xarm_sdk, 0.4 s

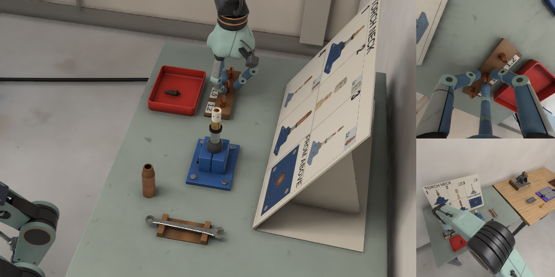R 565 87 39, 0 0 -100, -100 5 0, 22, tips 0 -19 146, 16 10 147, -17 10 147. Camera 526 -1018 907, 0 73 -68, 100 3 4
arm.set_servo_cartesian([564.7, 87.3, 38.7, -179.8, -0.2, -92.8])
arm.set_gripper_position(133)
arm.move_thumb(0.0, -19.0, 146.3)
arm.move_index(16.3, 9.5, 146.9)
arm.move_middle(-16.9, 9.5, 146.5)

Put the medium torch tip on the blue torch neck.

arm.set_servo_cartesian([564.8, 87.3, 32.7, -179.7, -0.2, -92.8])
arm.set_gripper_position(103)
arm.move_thumb(0.0, -15.0, 146.3)
arm.move_index(12.1, 6.6, 146.0)
arm.move_middle(-12.9, 7.5, 146.5)
